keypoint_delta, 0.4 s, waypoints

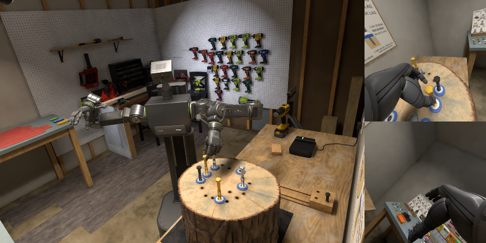R -553 376 1005, -9 77 -64, -10 -64 -76, 81, tips 13 -10 103, 18 89 104, 3 90 105, -11 90 102, -24 88 86. L 39 510 820, -42 90 -6, -11 2 99, 21, tips 13 -16 105, 13 -63 106, 5 -36 60, -8 -34 53, -18 -34 48. Base. Camera 1566, -5 38 92, 99 12 0

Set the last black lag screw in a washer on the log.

R500500500t500500500 L501490500499499504500499496t500500500i500500500m500499502r500500502l500500501 B500500500
